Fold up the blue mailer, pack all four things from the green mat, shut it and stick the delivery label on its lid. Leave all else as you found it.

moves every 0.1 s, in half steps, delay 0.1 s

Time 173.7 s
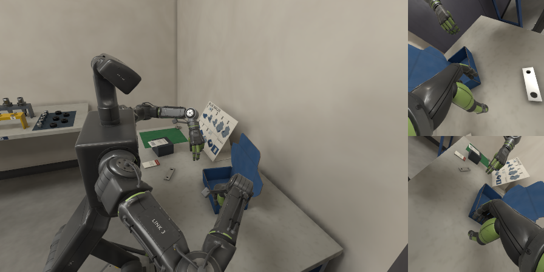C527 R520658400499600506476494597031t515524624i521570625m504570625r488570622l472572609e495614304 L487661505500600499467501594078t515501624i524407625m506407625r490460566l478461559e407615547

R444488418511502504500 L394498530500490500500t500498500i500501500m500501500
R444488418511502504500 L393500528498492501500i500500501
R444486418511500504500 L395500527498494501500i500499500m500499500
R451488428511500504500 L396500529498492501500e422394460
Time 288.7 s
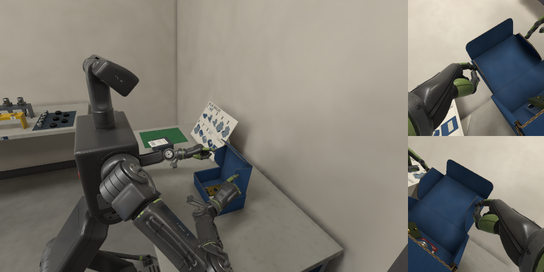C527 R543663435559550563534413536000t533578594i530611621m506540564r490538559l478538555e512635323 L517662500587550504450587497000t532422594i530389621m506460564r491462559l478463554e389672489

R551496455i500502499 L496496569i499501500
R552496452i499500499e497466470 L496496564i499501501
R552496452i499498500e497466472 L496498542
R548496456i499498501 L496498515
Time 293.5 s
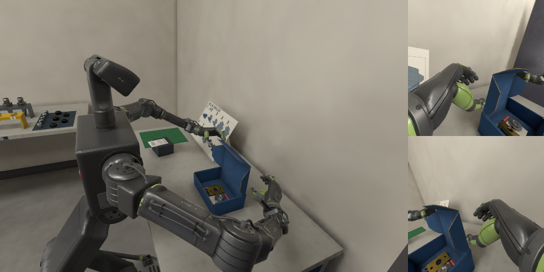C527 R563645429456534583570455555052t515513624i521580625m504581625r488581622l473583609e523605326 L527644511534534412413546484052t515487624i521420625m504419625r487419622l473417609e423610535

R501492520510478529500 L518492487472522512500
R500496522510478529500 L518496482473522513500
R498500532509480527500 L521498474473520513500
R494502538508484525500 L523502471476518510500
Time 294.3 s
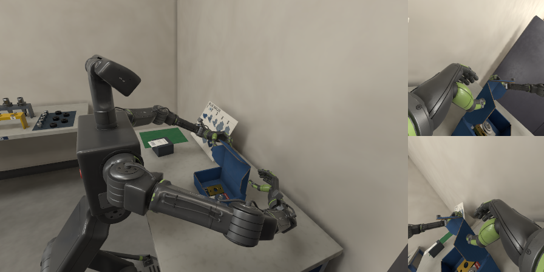C527 R562644437435514575568467565052t515513624i521580625m504581625r488581622l473583609e529610342 L532643505513514402406533492052t515487624i521420625m504419625r487419622l473417609e440615527

L497496499
hold
R500498500
R500498500
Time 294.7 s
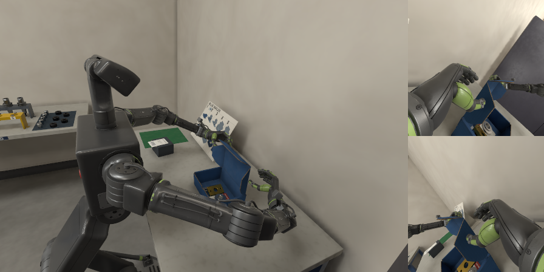C527 R563644437435514575569467565052t515513624i521580625m504581625r488581622l473583609e529610343 L532643505514514402406533492052t515487624i521420625m504419625r487419622l473417609e440615527

hold
hold
R482496504 L493498486
R470496511 L490498471501502502500
R462496519497492499500 L491496460504510503500
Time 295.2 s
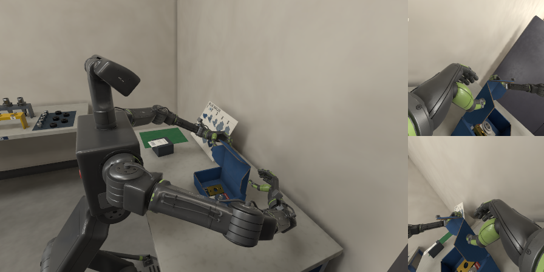C527 R561644438435514575568467565052t515513624i521580625m504581625r488581622l473583609e528610341 L532643503513514402406533492052t515487624i521420625m504419625r487419622l473417609e438615529

R463498525495482498500 L496498455506520504500
R468500534492478497500 L504500454508522503500
R471502532493482495500 L506502457507518501500
R467504514501490484500e503494514 L489504465510512488500
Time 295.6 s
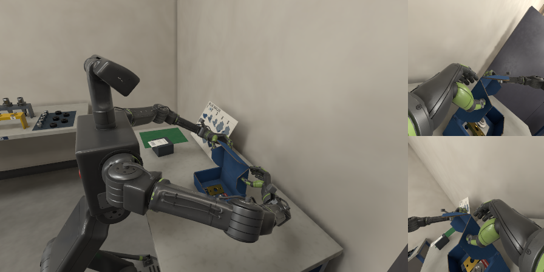C527 R553645444427519565559469575052t516513624i521580625m504581625r488581622l473583609e530608347 L531644493499519402405531507052t515487624i521420625m504419625r487419622l473417609e444613526

R462508494511496472500t499500500 L470508475514504473500t501499501
R461510484514500466500 L462510481516500465500t500499501
R460514482514500466500 L460512482516500465500
R463514485516500465500 L462512483514500466500
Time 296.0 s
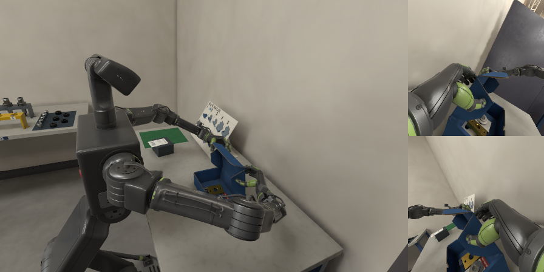C527 R546647442430528566550453573052t515513624i521580625m504581625r488581622l473583609e529609342 L526646489502529404413547513052t516486625i521419625m504419625r487419622l473417609e438614529

R466516486516500465500 L465518484514500466500e478508509
R468518485514500466500 L467520483514500466500
R468520485514500466500 L468520485514500466500i500502500
R469524486514500466500 L468524485516502465500t499500499i500503500
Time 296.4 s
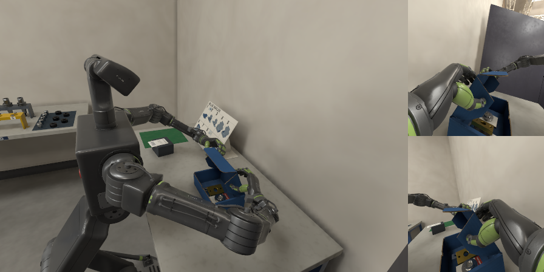C527 R540651439439537570535434566053t515513624i521581625m504581625r488581622l473583609e526613337 L519650486511537408427566518053t516486625i521418625m504419625r487419622l473417609e432616531

R470526488514498466500 L471526486516502465500
R472526489515498468500t499501501e496516497 L473528486515500468500
R475528490515500468500 L476530487515500468500t498500500i500503500
R478530491516500465500i500499500 L477530489514500466500i500504500
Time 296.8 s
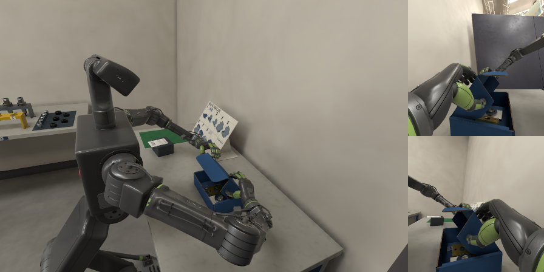C527 R534658437449544574516420558053t515513625i521581625m504581625r488581622l473583609e525617335 L513657484521544413446579527053t516487624i521419625m504419625r487419622l473417609e428621532

R480528492515500468500 L479528490514500469500
R487518495508500480500 L488518495508500480500
L496506497
Rt500500499 Lt499498500
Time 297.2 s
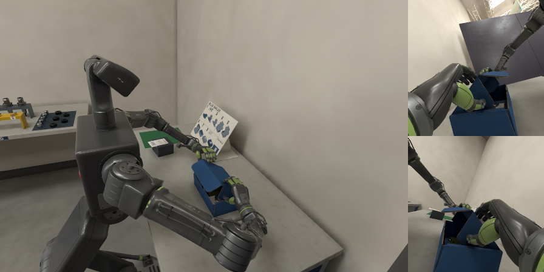C527 R531663436457546578501414551052t515513625i521580626m504581625r488581622l473583609e524620334 L511662482529546416461586534053t515488624i521420625m504419625r487419622l473417609e426624531

hold
Li499503500
hold
R497498499
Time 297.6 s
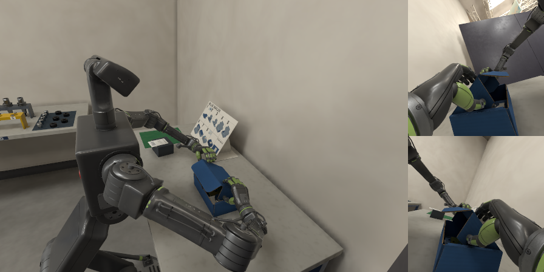C527 R531663436457546578501414552053t515513624i521580626m504581625r488581622l473583609e524620334 L511662482529546416461586534053t515487624i521420625m504419625r487419622l473417609e427624531

Rt500501500 Lt500498500
hold
R497498499
Lt499497500i500502500
Rt500502500
L504500503
L514502511502500499500
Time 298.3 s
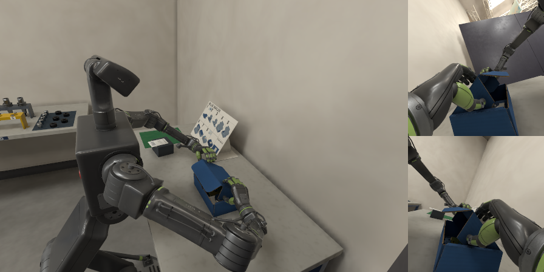C527 R531663436457546578501414552053t515513624i521580626m504581625r488581622l473583609e524620334 L511662483529546416461586533051t515486624i521420625m504419625r487419622l473417609e427624531

L517502512i501502500
Re490520494 L509498505t500499500
R496498500e485532487 Li500499500
Re483536488 Li500498500
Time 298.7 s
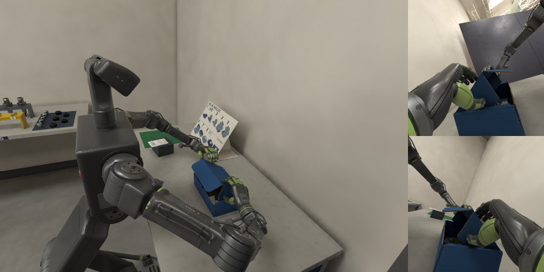C527 R531663436457546578502414552052t515514624i521581625m504581625r488581622l473583609e522623332 L514662484529547417461585534050t515486624i521422626m504419625r487419622l473417609e429624530

Re485536492
Rt501500500e484534495 Lt500499500
Re484534495 Lt500499500
R496498500501498497500e483534497 Lt499500500
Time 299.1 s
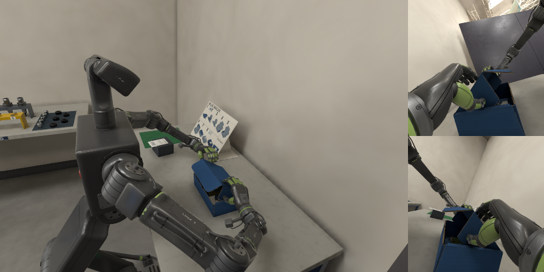C527 R531663436457546578502414551052t515514624i521581625m504581625r488581622l473583609e518630330 L514662484529547417461585534051t515486624i521420625m504419625r487419622l473417609e429624530

Ri500498499e482536500 L499498498t499500500
R505488478500502500500 L506498504t500501500
R515472441498504501500 L517502512t501500500
R515460430495512498500i500498500 L516506510
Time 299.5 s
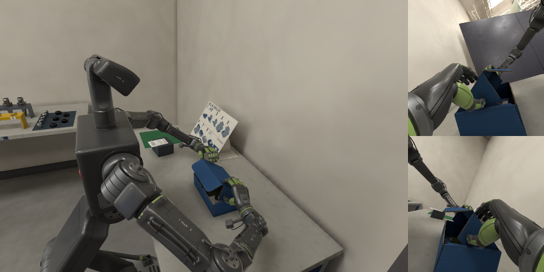C527 R533660430458547578502415552052t515513624i521580625m504581625r488581622l473583609e515631325 L515662486529547417461586534052t515487625i521420625m504419625r487419622l473417609e431625529

R503458447489524496500 L508512503
R488458468487532497500 L499516498
R480456478485534496500i500501500 L497518499t499500500
R476456487485534496500 L497514499
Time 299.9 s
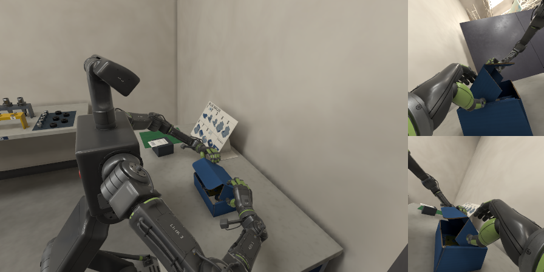C527 R532652422476555580511420558051t515514624i521579625m504581625r488581622l473583609e507621309 L517665487529546416461586534051t516484624i521417626m504419625r487419622l473417609e434627527

R475456495487532495500 Li499504500
R474458502487532495500 Lt498505500i499505500
R470462511485534496500 Lt498506500i499506499
R468470520485532496500 Lt498507500i500507499
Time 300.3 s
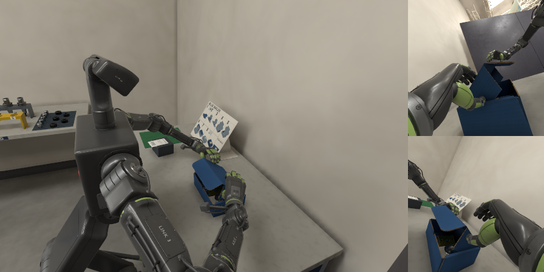C527 R527642422500565576526426562052t515514624i521580625m504581625r488581622l473583609e500615300 L517665487529546416461586534049t516483624i521417625m504419625r487419622l473417609e434627527

R469480527485526496500 Lt497508500
R479486530487526495500 Lt497508500i500507500
R508488543487530495500e503606552 Lt497509500i500507500
R529490559487534495500 Li500508500
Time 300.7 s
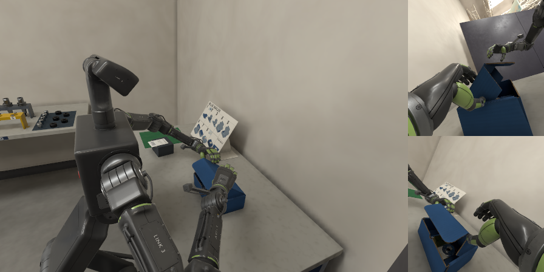C527 R525640428515571569537431563052t515514624i521580625m504581625r488581622l473583609e498631305 L517665486529546416461586534050t516484624i521418625m504419625r487419622l473417609e434627527

R527492576484534495500 L497510499t496510500
R508494583484534495500
R481494583484534495500 Lt496511501i500507500
R454496570484534495500
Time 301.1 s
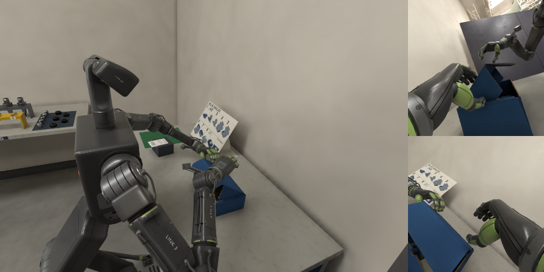C527 R528640444532578554550438560052t515514624i521580625m504581625r488581622l473583609e504653335 L517665487529546416461586534049t517484624i521420625m504419625r487419622l473417609e434627527

R426496539486532494500 Lt495512501
R408502512488530493500 Lt494513500
R412526508e457536570 Lt494514499i499506499
R430544517497506499500e460528531 Lt494515499
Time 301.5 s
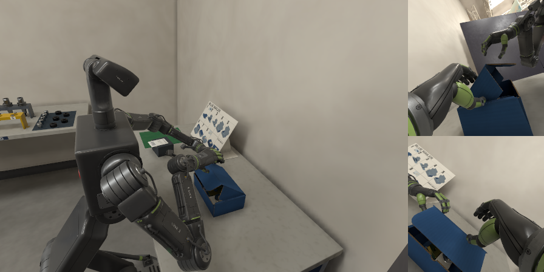C527 R511641450544580541560440554052t515514624i521580625m504581625r488581622l473583609e498664359 L517665487529546416461586534048t516483625i521420626m504419625r487419622l473417609e434627527

R461534512
Lt494516499
hold
Lt494517499
Li501504500
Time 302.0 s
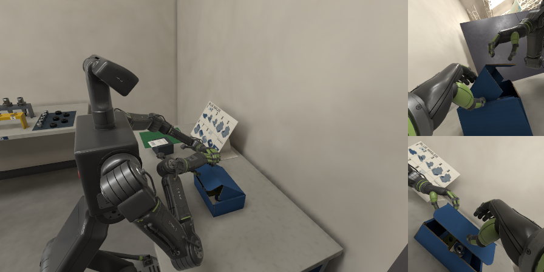C527 R506646451544581540560441554052t515514624i521580625m504581625r488581622l473583609e495666361 L517665486529546416461586534049t516484625i520421625m504419625r487419622l473417609e434627527

Lt493517498
R502498499 Lt493518498
Li500504500
R501500497 Lt496511500r500505500l500505500
R501500497 Lt499500500i500504499m500501500r500507500l500506500
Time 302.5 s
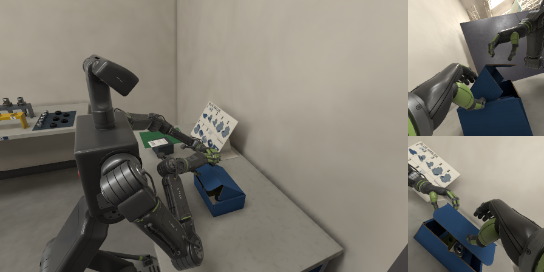C527 R507646451544581540560441554052t515514624i521580625m504581625r488581622l473583609e495666360 L517665487529546416461586534049t516485624i521421626m504419625r487420622l473418609e434627527

Lt499499500
Lt499499500i500506499m500502500r500504500l500503500
Lt499499500i500508500m500504500r500503500l500504500
Lt499499500r500503500
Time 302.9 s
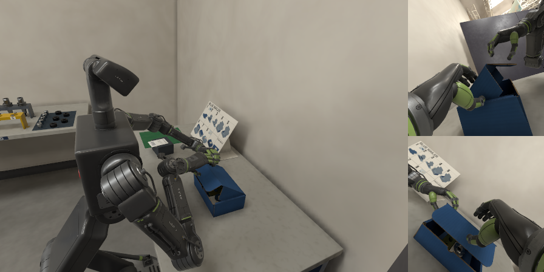C527 R507646452544581540560441554052t515514624i521580625m504581625r488581622l473583609e495666360 L517666487529546416461586534044t517480624i521420625m504422625r487427622l472424609e434627527

Lt499498500i500509500m500503500r500503500l500503500
Lm500503500r500503500l500503500
Lt499500500m500502500
Lt499502500i499506499
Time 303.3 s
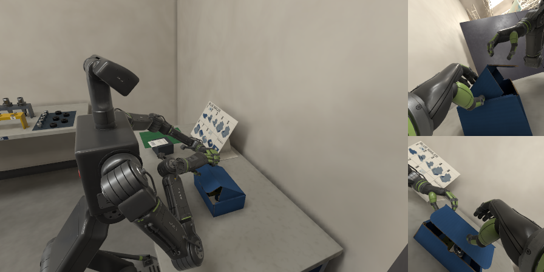C527 R507646452544581540560441554052t515514624i521580625m504581625r488581622l473583609e495666360 L517666487529546416461586534040t516479624i522423626m504425625r487430622l472428609e434628527

Lm500499500
R499504498 Lt499504501i499505500
R502512499498502501500 Li500504500
R504522500498504501500
R505526502496502502500 Lt499504500
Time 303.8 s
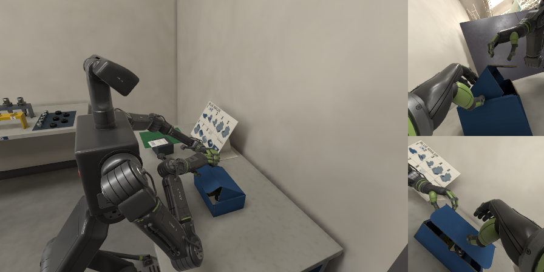C527 R507648452544581539561441553052t515514624i521580625m504581625r488581622l473583609e494667359 L517666487529546416461586534040t516480624i521423626m504425625r487430622l472429609e434627527

R508526503497500504500
R512526501497500504500 Lt499505500
R514526502497500504500
R516524505496500504500t499499500
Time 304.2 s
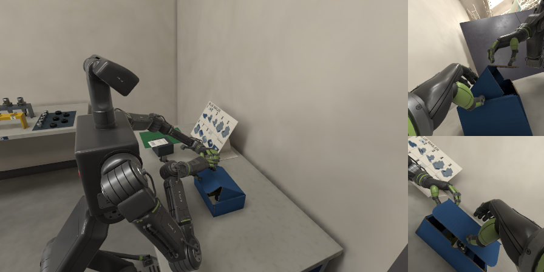C527 R509654453542583537562444555052t516514624i521580625m504581625r488581622l473583609e493667357 L517666487529546416461586534040t516480624i521424626m504425625r487430622l472429609e434627527

R519522506496500504500
R521520507497500504500
R524518508497500504500e513492498 Lt499505501
R526516507496500504500i500500501e516490501
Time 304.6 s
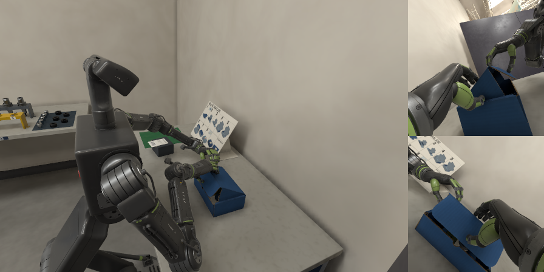C527 R514660455539586534564448556055t516511624i521581625m504581625r488581622l473583609e495666357 L517666487529546416461586534039t516480623i521425626m504425625r487430622l472429609e434628527

R521516505496500504500t498502500
R510520502495500507500t499505500i500498500r500495500l500495500
R501522497493500508500t499509499i500495499m500499500 Lt499507501i500496500m500495501r500495500l500492500
R498524496491500509500 Li500494500m500496501r500490500l500491500
